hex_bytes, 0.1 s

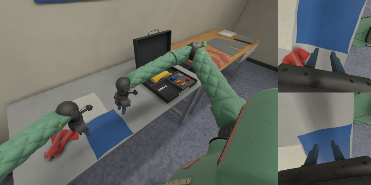R -92 652 509, -11 99 -9, 64 0 -77, 37. L -274 653 358, 11 99 9, 64 0 -77, 36. Base. Camera 772, 3 69 72, 100 -4 0

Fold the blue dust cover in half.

8107F488C800800800A947EF7FB880800800800AD2800800800
